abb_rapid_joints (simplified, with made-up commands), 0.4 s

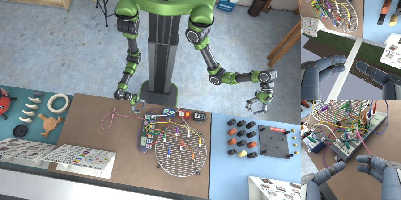R joints 9 -9 103 61 -106 32, 455 -101 935, 46 54 -70, 71 -70 -8, 23, tips 0 -21 129, 12 20 130, -12 19 130. L joints 59 35 108 30 -100 -120, 508 604 1290, 71 -43 -56, 26 90 -36, 22, tips 0 20 129, 12 -19 131, -12 -19 130. Torso joints 734. Base. Camera 998 55 2389, -40 -6 -91, -14 99 0
T_ROB_R: MoveAbsJ [8.9,-8.7,103.1,60.8,-106.0,31.9], v10, fine, tool0;
T_ROB_R: g_MoveTo 22.9;
T_ROB_R: Set_thumb [0.0,-20.5,129.5];
T_ROB_R: Set_index [11.5,19.5,130.4];
T_ROB_R: Set_middle [-11.5,19.5,130.5];
T_ROB_L: MoveAbsJ [59.4,35.1,107.5,29.8,-99.7,-119.7], v10, fine, tool0;
T_ROB_L: g_MoveTo 22.1;
T_ROB_L: Set_thumb [0.0,20.1,129.2];
T_ROB_L: Set_index [11.5,-19.1,130.8];
T_ROB_L: Set_middle [-11.5,-19.1,130.3];
Set_torso [733.5];
Set_base [0.0,0.0,0.0];

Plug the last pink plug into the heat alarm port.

T_ROB_R: MoveAbsJ [8.9,-8.8,103.2,60.8,-106.0,31.9], v20, fine, tool0;
T_ROB_R: g_MoveTo 22.8;
T_ROB_R: Set_thumb [0.0,-20.6,129.5];
T_ROB_R: Set_index [11.5,19.3,130.3];
T_ROB_R: Set_middle [-11.5,19.2,130.3];
T_ROB_L: MoveAbsJ [59.5,35.1,107.5,29.9,-99.7,-119.7], v20, fine, tool0;
T_ROB_L: Set_thumb [0.0,20.1,129.3];
T_ROB_L: Set_index [11.5,-19.7,130.4];
Set_base [-0.2,0.4,0.0];
